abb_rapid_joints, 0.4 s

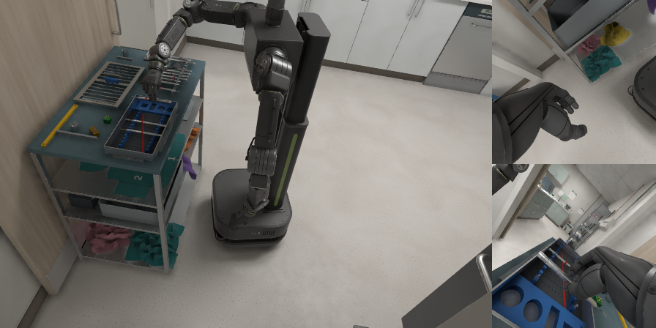R joints 80 39 -103 99 116 -18 -42, 502 8 932, 9 36 -93, 23 90 37, 7, tips 12 29 104, 20 48 105, 5 48 106, -8 35 51, -18 34 47. L joints 21 56 -119 77 -48 -35 149, 141 381 534, -26 0 -97, -97 0 26, 30, tips 13 -18 105, 18 -61 105, 3 -60 105, -10 -61 102, -23 -62 92. Torso joints 740. Base. Camera 372 1216 1807, -17 -68 -72, -99 13 11
T_ROB_R: MoveAbsJ [80.5,38.7,-102.6,99.1,116.5,-18.5,-42.3], vmax, fine, tool0;
T_ROB_R: g_MoveTo 6.7;
T_ROB_R: Set_thumb [12.5,28.7,104.5];
T_ROB_R: Set_index [19.9,48.3,105.2];
T_ROB_R: Set_middle [4.8,47.6,105.9];
T_ROB_R: Set_ring [-8.1,34.6,51.2];
T_ROB_R: Set_little [-17.9,33.6,46.9];
T_ROB_L: MoveAbsJ [20.8,56.0,-118.8,76.9,-47.7,-34.7,149.4], vmax, fine, tool0;
T_ROB_L: g_MoveTo 30.0;
T_ROB_L: Set_thumb [12.6,-17.9,104.6];
T_ROB_L: Set_index [17.7,-60.8,105.1];
T_ROB_L: Set_middle [3.4,-60.3,105.3];
T_ROB_L: Set_ring [-10.4,-61.3,102.3];
T_ROB_L: Set_little [-23.2,-62.4,91.9];
Set_torso [740.2];
Set_base [0.0,0.0,0.0];

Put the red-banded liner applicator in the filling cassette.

T_ROB_R: MoveAbsJ [76.7,26.1,-103.0,87.8,113.7,-15.2,-40.1], vmax, fine, tool0;
T_ROB_R: g_MoveTo 0.0;
T_ROB_R: Set_thumb [12.6,34.3,102.9];
T_ROB_R: Set_index [19.5,46.1,104.4];
T_ROB_R: Set_middle [4.7,44.4,104.6];
T_ROB_R: Set_ring [-8.1,34.7,51.0];
T_ROB_R: Set_little [-17.7,33.7,47.0];
T_ROB_L: MoveAbsJ [20.8,56.0,-118.8,77.0,-47.6,-34.9,149.3], vmax, fine, tool0;
T_ROB_L: g_MoveTo 29.9;
T_ROB_L: Set_thumb [12.6,-17.6,104.1];
T_ROB_L: Set_index [17.6,-60.1,105.2];
T_ROB_L: Set_ring [-10.4,-61.2,102.3];
T_ROB_L: Set_little [-23.2,-62.3,91.9];
Set_base [0.1,0.2,0.0];
